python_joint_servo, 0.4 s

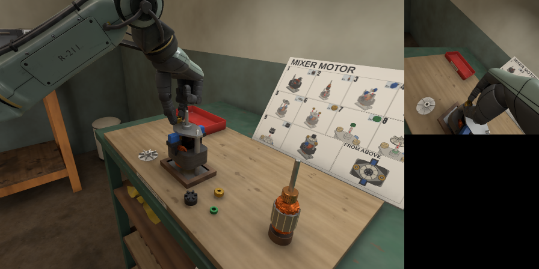R joints -8 17 104 19 -89 -29, 620 157 157, 0 -1 -100, 74 67 0, 5, tips 20 39 148, 21 72 150, 8 53 79, -13 49 71. Torso joints 726. Camera 524 -346 350, 27 86 -43, 96 -29 2
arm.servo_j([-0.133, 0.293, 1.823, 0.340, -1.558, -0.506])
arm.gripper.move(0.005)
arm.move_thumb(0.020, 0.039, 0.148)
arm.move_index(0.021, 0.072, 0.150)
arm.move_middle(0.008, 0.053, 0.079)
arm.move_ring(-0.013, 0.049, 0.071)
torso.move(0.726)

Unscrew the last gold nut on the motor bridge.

arm.servo_j([-0.063, 0.447, 1.580, 0.627, -1.772, -1.067])
arm.gripper.move(0.000)
arm.move_thumb(0.021, 0.052, 0.144)
arm.move_index(0.024, 0.056, 0.145)
arm.move_middle(0.008, 0.053, 0.076)
arm.move_ring(-0.013, 0.050, 0.068)
